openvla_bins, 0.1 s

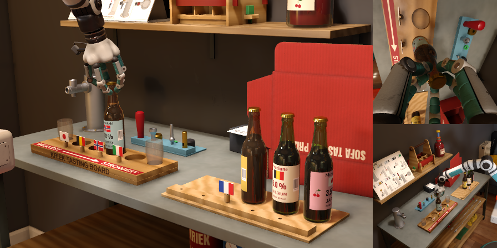R -219 -107 1620, 22 87 44, 97 -22 -6, 22, tips 0 -19 146, 18 -6 147, 11 16 146, -11 15 146, -18 -6 147. Camera 510, -2 -97 -24

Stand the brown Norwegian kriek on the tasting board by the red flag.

128 128 128 128 128 128 12 128 128 128 128 128 128 128 128 128 128 128 128 128 128 128
